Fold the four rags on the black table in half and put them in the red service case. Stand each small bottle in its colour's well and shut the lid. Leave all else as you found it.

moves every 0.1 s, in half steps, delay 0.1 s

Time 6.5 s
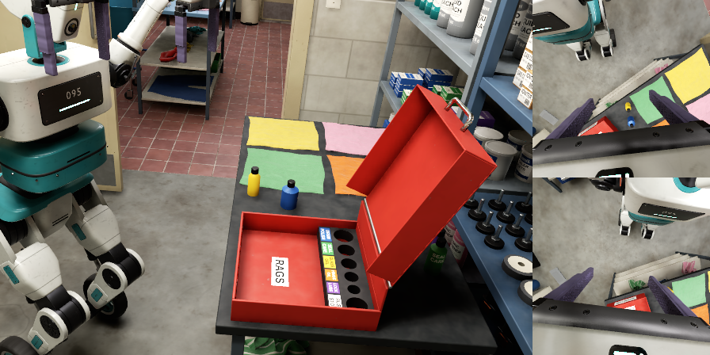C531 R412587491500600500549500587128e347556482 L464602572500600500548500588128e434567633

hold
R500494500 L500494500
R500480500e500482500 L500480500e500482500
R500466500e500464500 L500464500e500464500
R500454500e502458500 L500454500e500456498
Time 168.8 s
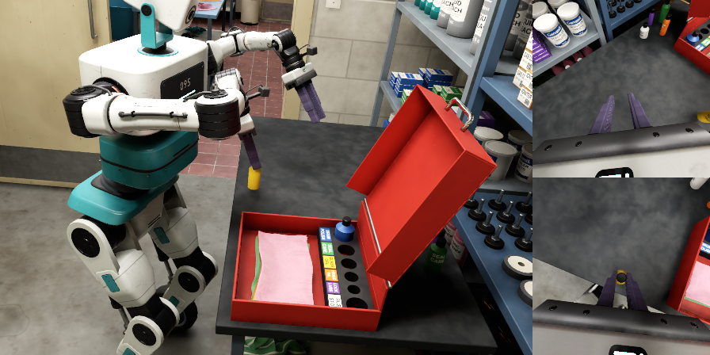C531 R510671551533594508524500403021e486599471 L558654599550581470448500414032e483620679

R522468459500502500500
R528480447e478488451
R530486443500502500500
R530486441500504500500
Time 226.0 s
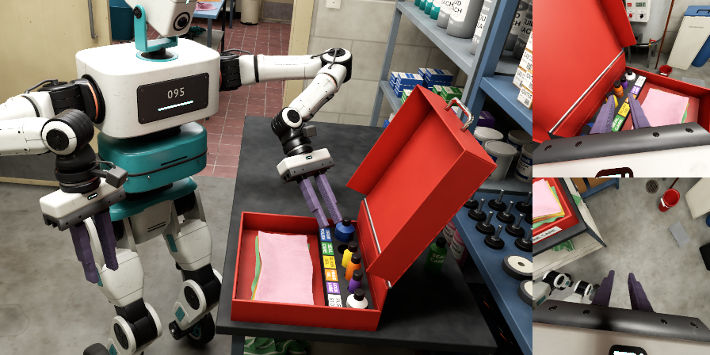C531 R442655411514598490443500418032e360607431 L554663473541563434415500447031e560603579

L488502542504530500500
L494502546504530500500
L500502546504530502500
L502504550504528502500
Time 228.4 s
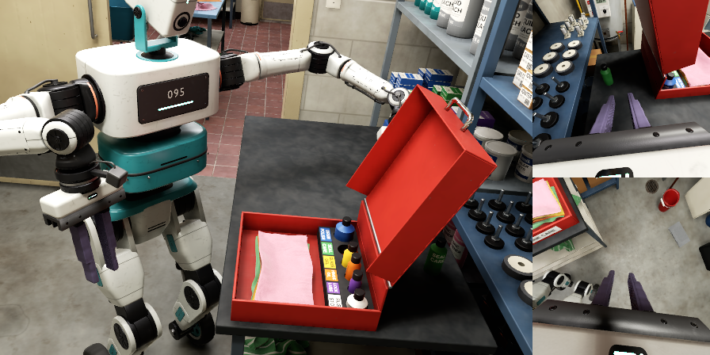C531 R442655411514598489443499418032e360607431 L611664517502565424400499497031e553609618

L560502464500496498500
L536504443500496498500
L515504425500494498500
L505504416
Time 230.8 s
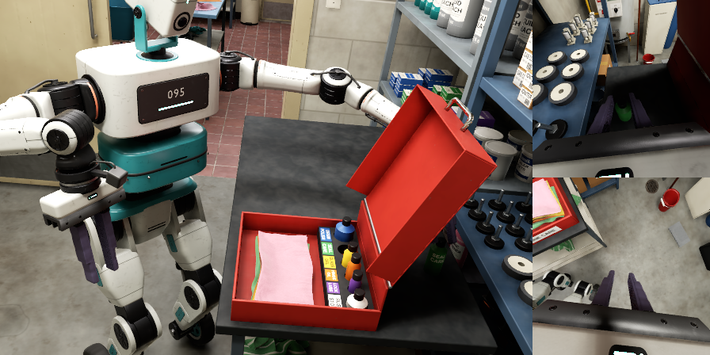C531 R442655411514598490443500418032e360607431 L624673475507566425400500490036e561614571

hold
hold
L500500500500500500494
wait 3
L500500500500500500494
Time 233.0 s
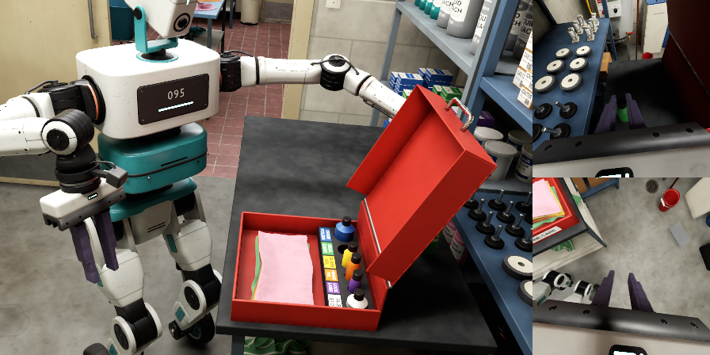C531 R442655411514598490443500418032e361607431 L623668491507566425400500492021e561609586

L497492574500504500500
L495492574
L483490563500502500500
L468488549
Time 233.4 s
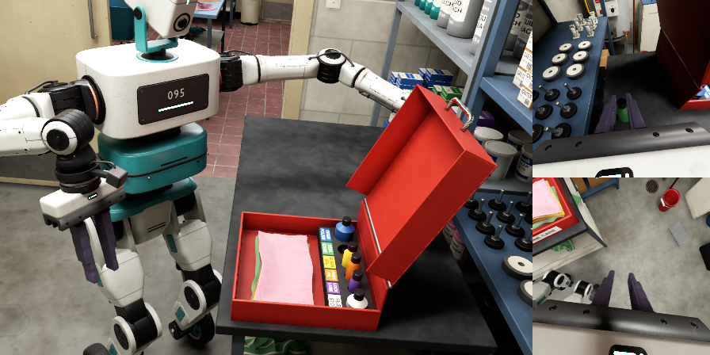C531 R442655411514598490443500418032e361607431 L622666508505565425400500494021e559609600

L449484530500502500500
L431484515e475490561
L426484509e474498559
L426482509e474506553
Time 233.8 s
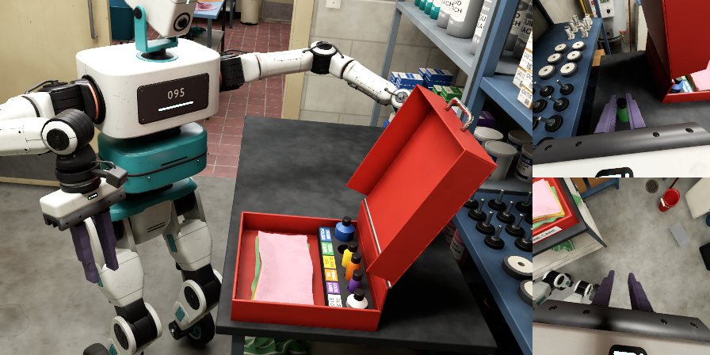C531 R442655411514598490443500418032e360607431 L610663513504565425400501495021e554608615

L428482509e472514551
L426482509
L426484509
L428482509
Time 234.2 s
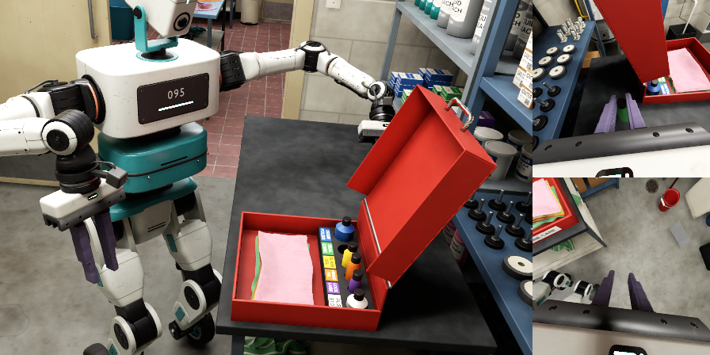C531 R442655411514598490443500418032e360607431 L593660516505566425400501495021e548611627

L428482509
L426482509
L426484509
L426486505
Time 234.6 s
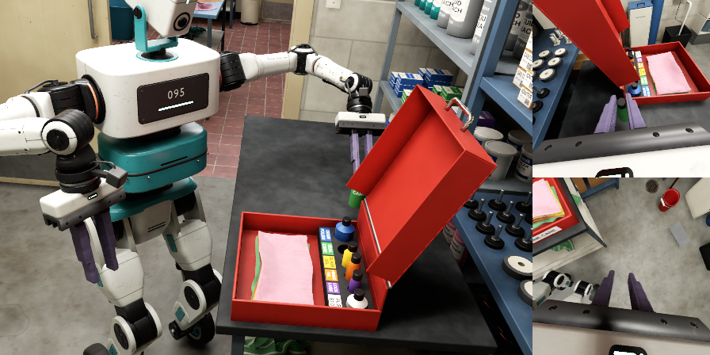C531 R442655411514598490443500418032e360607431 L577656518505565424400501495021e541617635

L428490489500504502500
L431496475
L433500465500504500500
L436500461500504500500
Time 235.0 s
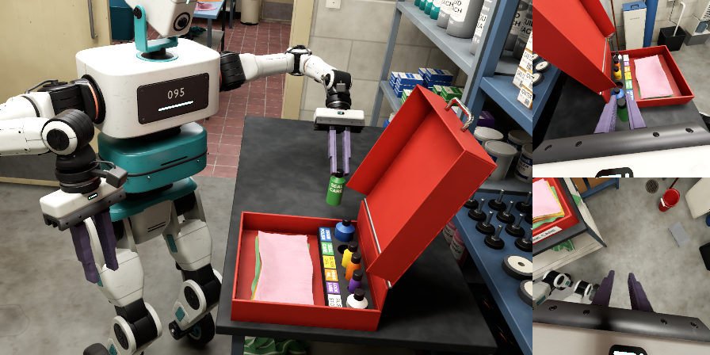C531 R442655411514598490443500418032e360607431 L561654514503566425400500496021e538619637

L450500452500500500500
L470500441500494500500
L487498431500490502500
L493498428500488502500e545446428
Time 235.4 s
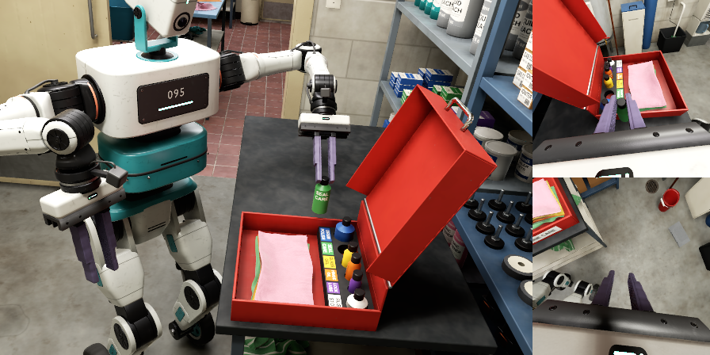C531 R442655411514598489443499418032e360607431 L552654503505566425400500494021e545613630

L497500428500486500500e541446422
L499500434500484500500e533454421
L500502446498480500500
L506502458498476500500
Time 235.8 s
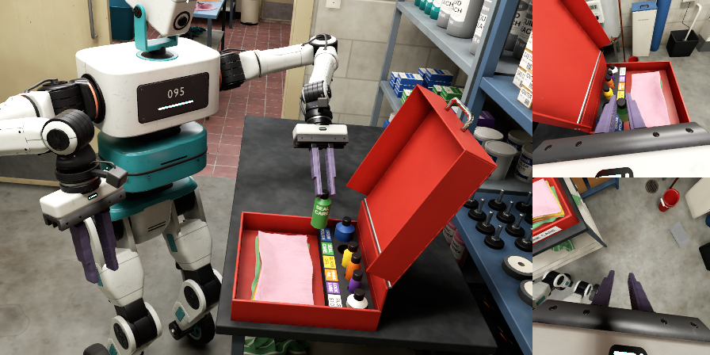C531 R442655411514598490443499418032e360606431 L551654487512566426401500483021e554602613

L507502466500474500500
L507502468500472500500
L507502470500472500500
L509502474498474500500
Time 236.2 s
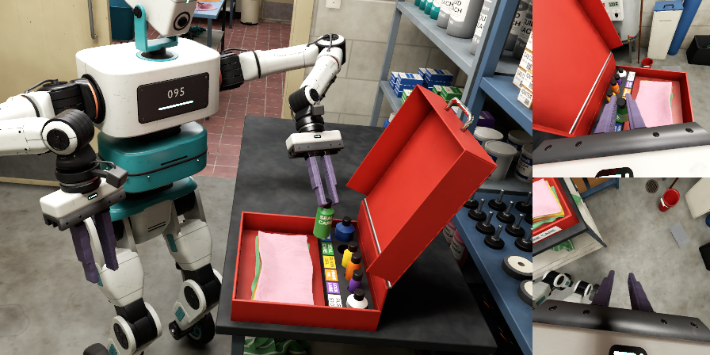C531 R442655411514598490443499418032e360606431 L553655479527566430407500464021e558598598

L513502485498474500500e502486450
L518502495500474500500
L522502503500474500500
L524504505500474500500
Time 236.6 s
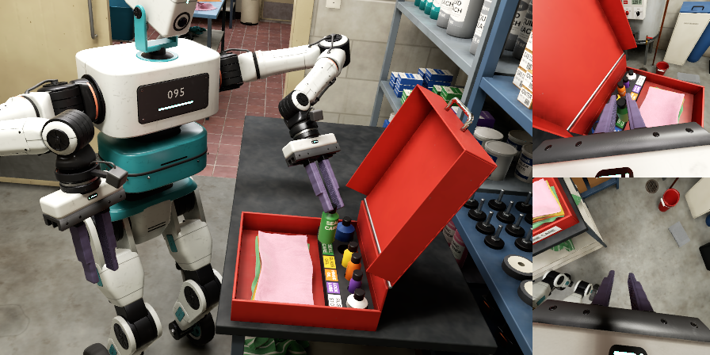C531 R442655411514598490443500418032e360607431 L556655476541566437416500446021e559595587

L522504505500474500500
L522502505500472500500
L528504507500472500500
L532508507500474500500
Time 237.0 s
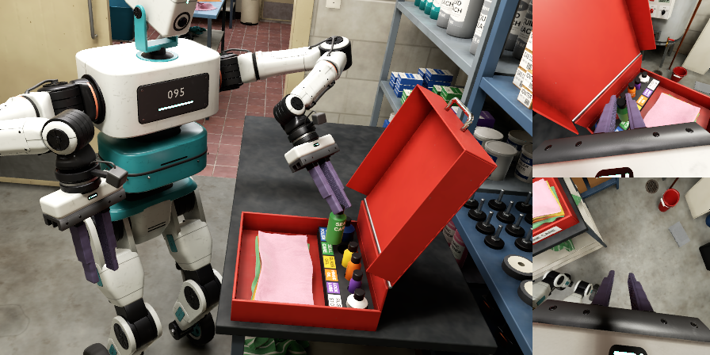C531 R442655411514598490443499418032e360607431 L561656478553566446429500430021e559595580

L538512508500480500500e499500484
L538516506500484500500e500502490
L530518503500490500500e502508496
L516520503e502510498
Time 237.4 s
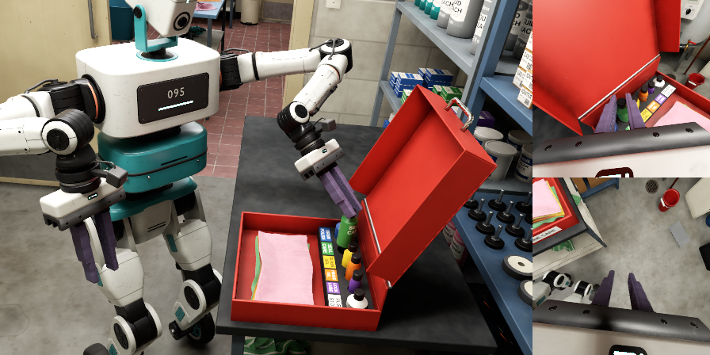C531 R442655411514598490443500418032e360607431 L569659479560566455440500420021e559595576

L506512502
L502504500
L500500500
hold
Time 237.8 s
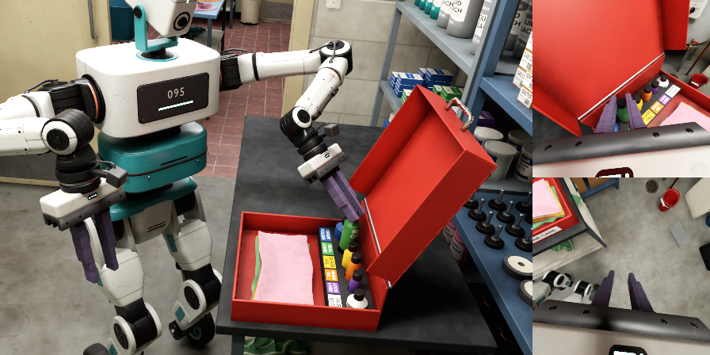C531 R442655411514598490443500418032e360607431 L571662479561566455441500419021e559596575

L500500500
L500506500
L500514500
L500518498
L500518498
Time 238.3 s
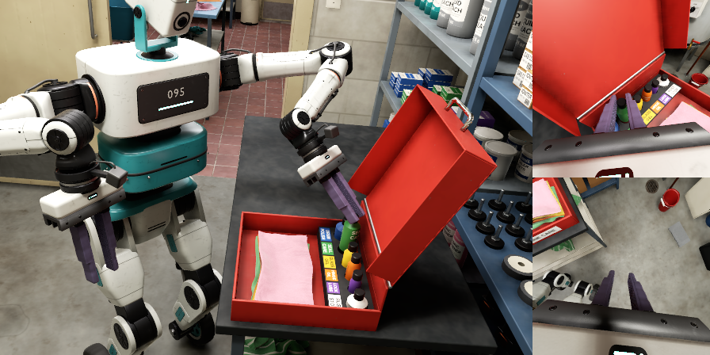C531 R442655411514598490443500418032e360607431 L571663479561566455441500419021e559597575

hold
hold
hold
L500504500
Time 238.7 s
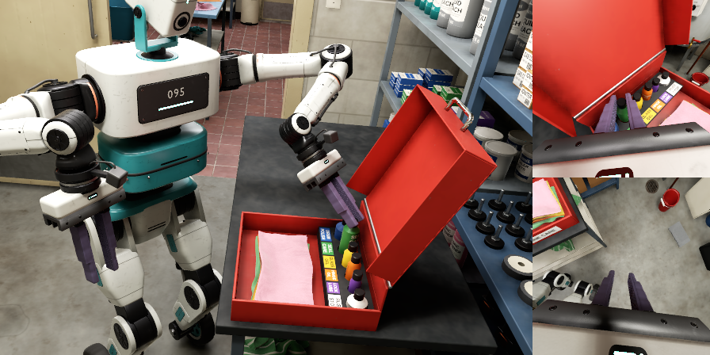C531 R442655411514598490443500418032e360607431 L571666479561566455441500420021e559599574

L500508500
L498514500
L498516500
L500518502
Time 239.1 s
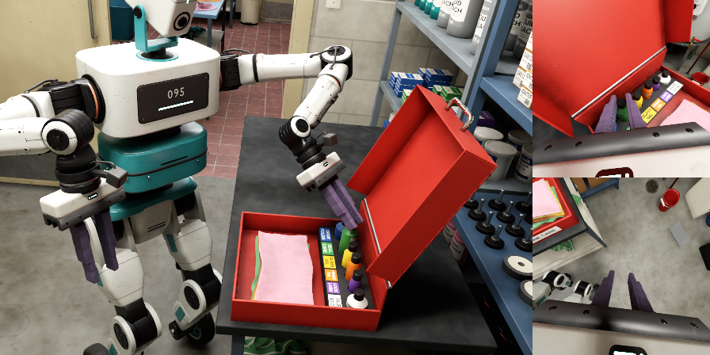C531 R442655411514598490443500418032e360607431 L571668479561566455441500419021e560600574

L500518502
L500514500
L500510500
hold
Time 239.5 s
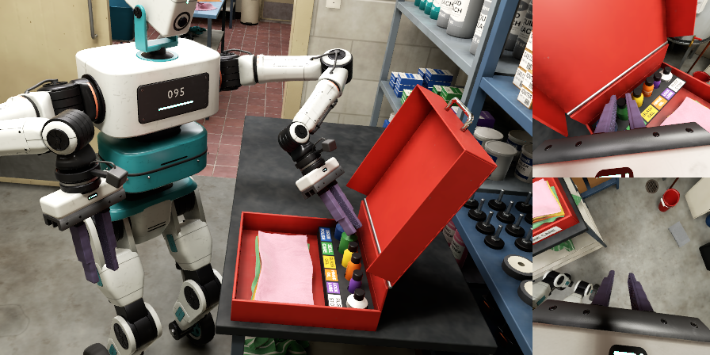C531 R442655411514598490443500418032e360607431 L571671479561566455441500420021e560602573

L500502500
hold
hold
L500502500500500500510
L500502500500500500509
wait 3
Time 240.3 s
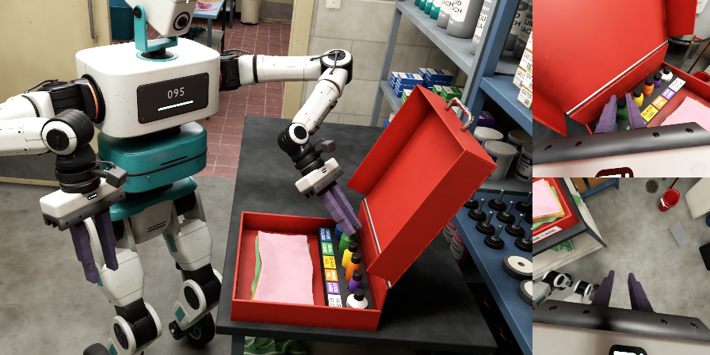C531 R442655411514598490443500418032e360607431 L571672479561566455441500419029e560602573

hold
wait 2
L494490506e498488502
L486478511
L475464519
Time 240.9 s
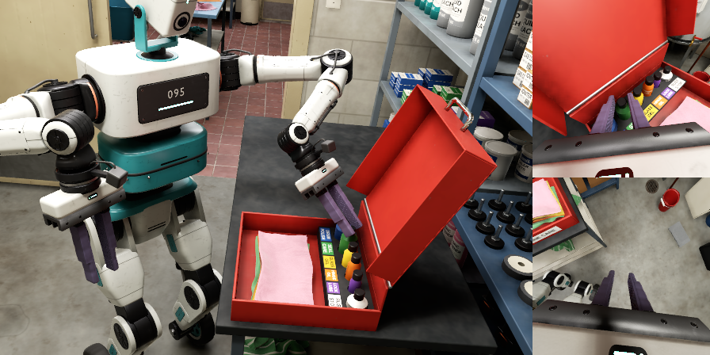C531 R442655411514598490443500418032e360607431 L570671479561566455441500420030e560601573

L469454521502500500500
L467444517506504496500
L470438511512510493500e488456500
L474438503518514489500e484450491
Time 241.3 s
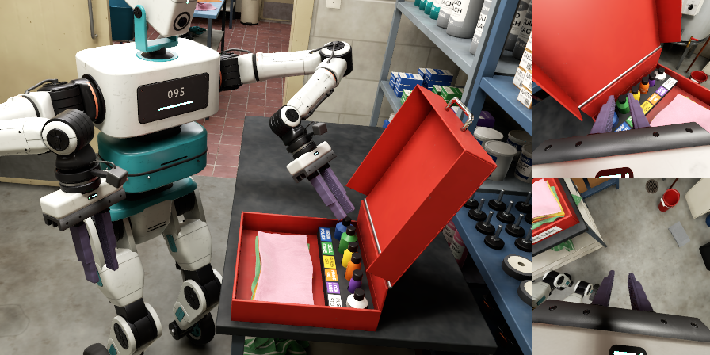C531 R442655411514598490443500418032e360607431 L564661483561566456440502420030e559596576

L478438497521516487500e483452487
L478438493521516487500
L480436493523516487500
L484434493523516487500
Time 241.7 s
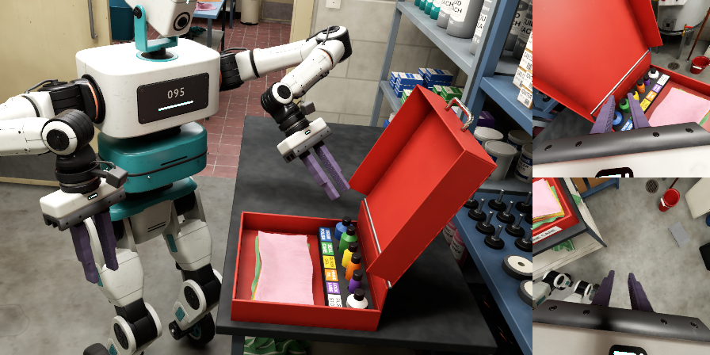C531 R442655411514598490443500418032e360607431 L558647483562566458432520430030e555585574

L490430494521516487500
L502424494518516489500
L514418497518516489500e479462513
L520416497518514489500
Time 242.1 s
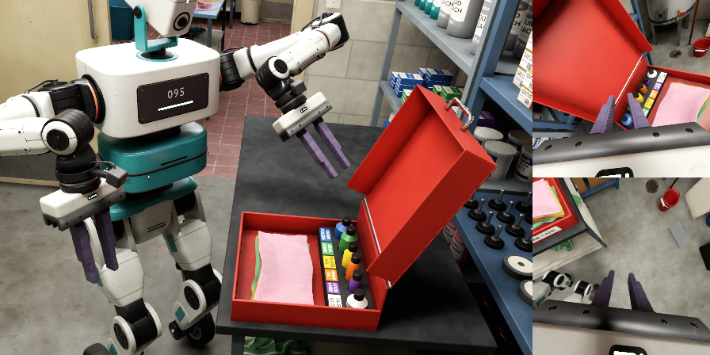C531 R442655411514598490443500418032e360607431 L557631482564567461426537443030e551577573

L520414495518514489500
L520414495518516489500
L520414497519516487500
L520414497519514487500
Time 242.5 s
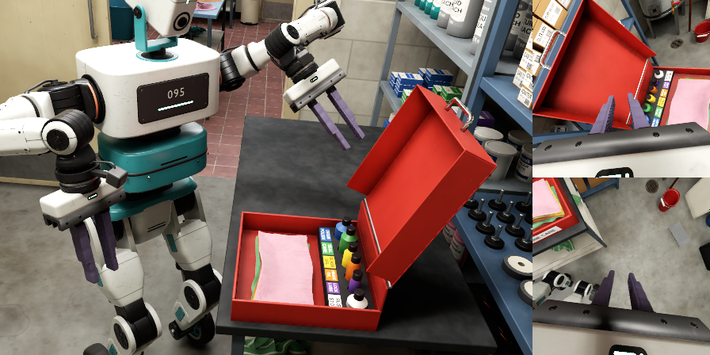C531 R442655411514598490443500418032e360607431 L561612481565567463424550458030e547570575

L520414497519514487500e476470495
L524416495519514487500e476472493
L530420493518514489500e478478489
L543428488516514489500
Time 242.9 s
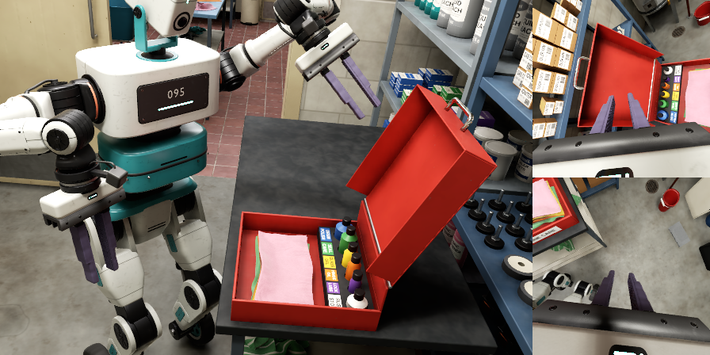C531 R442655411514598490443499418032e360607431 L566593480567566466426562475030e542564574

L557438484514512489500
L565444481514512491500
L569448479514512491500
L569456479512510489500
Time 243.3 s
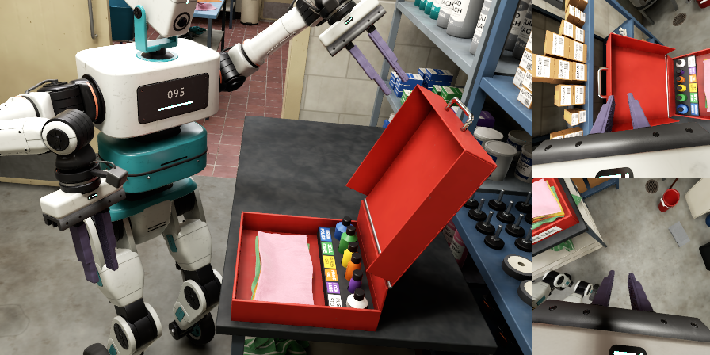C531 R442655411514598489443499418032e360607431 L577578477568565467429569490030e539562569

L569466479510510490500
L561490479506506494500
L551516480502502496500
L539522482
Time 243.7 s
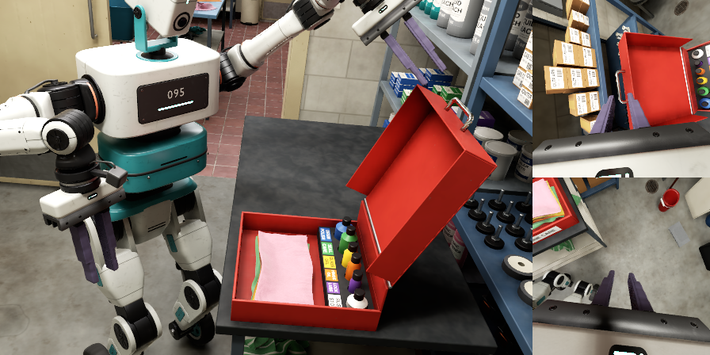C531 R442655411514598489443499418032e360607431 L592572473569565468432573501030e537563560

L529516487
L514510495
hold
hold
